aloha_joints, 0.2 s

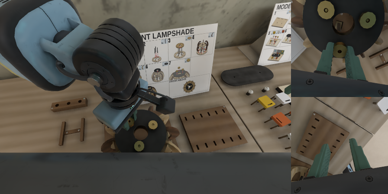R joints 129 84 -88 122 100 -102 72, 374 -417 249, 0 1 -100, -55 -83 -1, 36. L joints 122 21 -86 129 -80 91 165, 309 44 213, -1 0 -100, -84 55 1, 22. Torso joints 418. Base. Head 0 57. Camera 178 0 532, 54 0 -84, 0 -100 0
[2.126, 0.369, -1.493, 2.251, -1.404, 1.596, 2.878, 0.20, 2.257, 1.475, -1.542, 2.125, 1.737, -1.780, 1.253, 0.32, 0.418, 0.000, 0.000, 0.000, -0.001, 0.995]

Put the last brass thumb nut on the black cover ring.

[2.118, 0.380, -1.501, 2.252, -1.416, 1.593, 2.868, 0.01, 2.257, 1.475, -1.542, 2.125, 1.737, -1.781, 1.253, 0.32, 0.418, 0.000, 0.000, 0.000, -0.001, 0.995]
